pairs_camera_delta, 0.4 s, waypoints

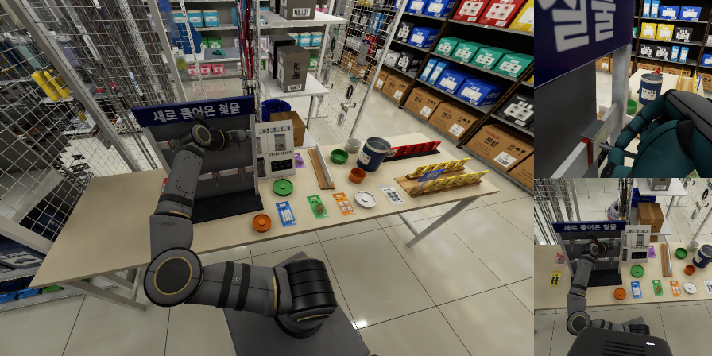R -104 -139 677, -9 0 100, 97 -25 9, 0, tips 16 30 91, 16 44 91, 5 38 54. Base. Camera 765, 0 -68 -73

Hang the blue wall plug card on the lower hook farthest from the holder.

position x=+0 y=+0 z=+0 grip=+10 thumb thumb_x=-1 thumb_y=-6 thumb_z=-1 index index_x=-2 index_y=+10 index_z=+0 middle middle_x=+0 middle_y=-1 middle_z=+5 | base forward=+0 left=+0 turn_left=+0.0
